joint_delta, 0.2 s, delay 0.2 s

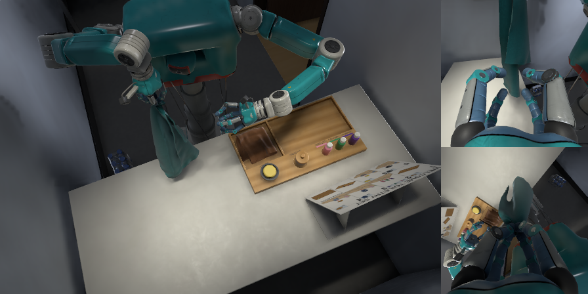R joints 127 44 -80 76 -52 105 60, 411 -93 560, 1 1 -100, -100 -7 -1, 4, tips 0 -5 125, 8 0 123, 0 12 125, -9 0 124. L joints 55 67 -50 114 -36 39 -108, 412 96 375, 0 -97 -24, -70 -17 69, 40, tips 0 27 123, 27 0 123, 0 -26 123, -26 0 123. Torso joints 539. Base. Camera 993 62 1355, -44 1 -90, 16 99 -6

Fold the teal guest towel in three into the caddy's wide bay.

R500500500500500500501496t500521486i476500482m500470480r527500480 L500500500500500500500499i500500500m500500500r499500500 B500500500
